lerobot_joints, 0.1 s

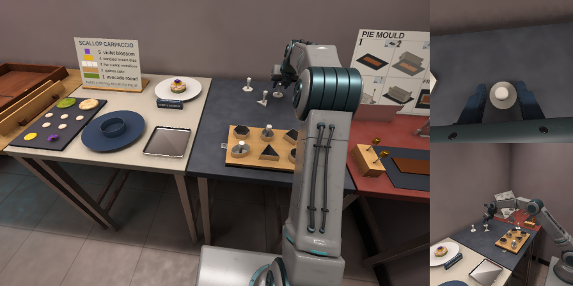R joints 1 40 -5 65 6 42 -6, 800 -40 53, 55 -1 -84, -2 -100 0, 40. Torso joints 354. Base. Camera 3 160 486, 68 8 -72, 12 -99 0
{"j1.pos": 0.7, "j2.pos": 39.7, "j3.pos": -4.9, "j4.pos": 65.1, "j5.pos": 6.4, "j6.pos": 42.3, "j7.pos": -5.6, "grip.pos": 37, "t1.pos": 353.9, "forward.pos": 0.0, "left.pos": 0.0, "turn_left.pos": 0.0}

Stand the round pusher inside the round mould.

{"j1.pos": 0.7, "j2.pos": 39.7, "j3.pos": -4.9, "j4.pos": 65.1, "j5.pos": 6.4, "j6.pos": 42.3, "j7.pos": -5.6, "grip.pos": 0, "t1.pos": 353.9, "forward.pos": 0.0, "left.pos": 0.0, "turn_left.pos": 0.0}
